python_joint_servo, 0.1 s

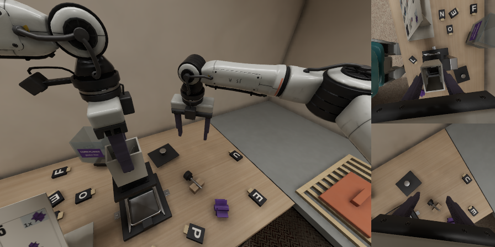R joints 99 23 -95 79 -91 89 -100, 564 -122 198, 16 -7 -99, -41 -91 0, 87. L joints 126 25 -107 100 -59 85 -6, 415 85 286, 0 1 -100, 96 27 0, 58. Torso joints 377. Base. Camera 156 -16 561, 79 -15 -59, -19 -98 0
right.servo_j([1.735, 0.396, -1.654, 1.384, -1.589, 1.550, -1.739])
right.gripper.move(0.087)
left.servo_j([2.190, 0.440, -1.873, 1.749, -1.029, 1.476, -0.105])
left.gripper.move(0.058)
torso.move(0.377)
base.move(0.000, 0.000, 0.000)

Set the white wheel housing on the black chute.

left.servo_j([2.184, 0.444, -1.878, 1.757, -1.038, 1.467, -0.103])
left.gripper.move(0.048)
